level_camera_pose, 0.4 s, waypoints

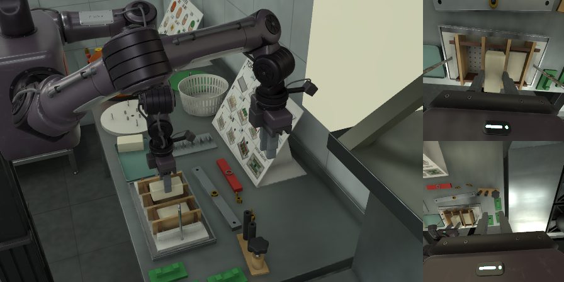R 116 616 830, 0 100 1, 35 1 -94, 24. L -154 884 1028, 0 100 0, 35 0 -94, 40. Base. Camera 1008, -1 58 81, 100 2 0
R529654457500600501535501406024 L462721507500600500535500406040 B500500500

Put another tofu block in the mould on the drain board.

L462723507500600500535500406039
